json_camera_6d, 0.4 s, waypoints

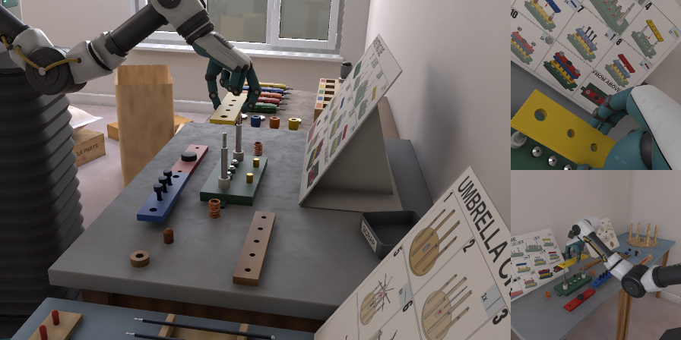R -47 -128 968, -4 91 40, 99 10 -13, 38, tips 14 21 124, 23 74 125, 6 74 125, -10 43 56, -22 42 51. Base. Camera 1232, 3 -92 -40
{"arm": {"position": [-0.047, -0.128, 0.968], "rotation": [0.155, -0.392, 0.907, 0.987, 0.098, -0.126], "gripper": 0.038, "thumb": [0.014, 0.021, 0.124], "index": [0.023, 0.074, 0.125], "middle": [0.006, 0.074, 0.125], "ring": [-0.010, 0.043, 0.056], "little": [-0.022, 0.042, 0.051]}, "base": [0.000, 0.000, 0.000]}

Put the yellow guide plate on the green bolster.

{"arm": {"position": [-0.043, -0.084, 0.986], "rotation": [0.183, -0.369, 0.911, 0.983, 0.102, -0.156], "gripper": 0.023, "thumb": [0.018, 0.052, 0.114], "index": [0.022, 0.058, 0.121], "middle": [0.005, 0.059, 0.120], "ring": [-0.011, 0.044, 0.055], "little": [-0.022, 0.042, 0.051]}, "base": [0.000, 0.000, 0.000]}
